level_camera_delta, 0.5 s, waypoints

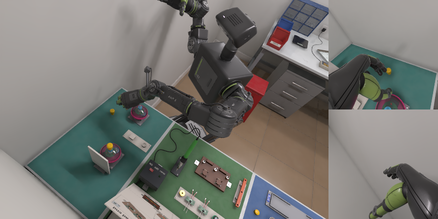R 79 288 730, -40 -5 -91, -82 -43 38, 96, tips 15 -12 123, 21 106 124, 4 106 125, -13 107 122, -28 104 102. L -50 726 579, -11 92 37, 96 -1 30, 42, tips 15 -18 125, 23 -76 126, 6 -74 125, -10 -41 66, -21 -39 60. Base. Camera 856, 15 79 60, 98 -19 0

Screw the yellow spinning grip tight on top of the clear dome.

R500500500500500500500t500500500 L443522502479499494492t501493499i500504499m500503500r500500499l500500500 B500500500
